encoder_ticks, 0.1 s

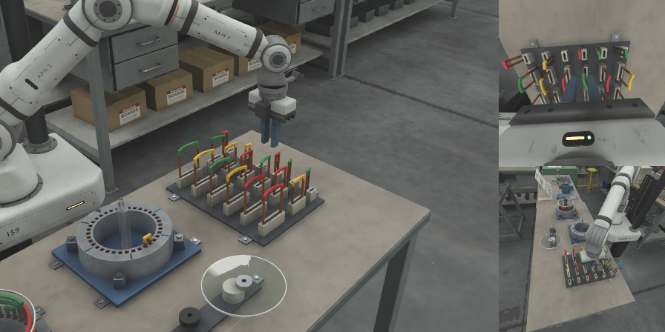R joints -55 40 75 0 65 -41, 423 524 993, 1 0 -100, 99 12 1, 19. Torso joints 485. Camera 1246 -345 1675, -60 59 -54, 68 73 3
1417,2503,2899,2042,2790,1580,19,485

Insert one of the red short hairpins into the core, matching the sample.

1398,2552,2834,2048,2804,1594,19,485
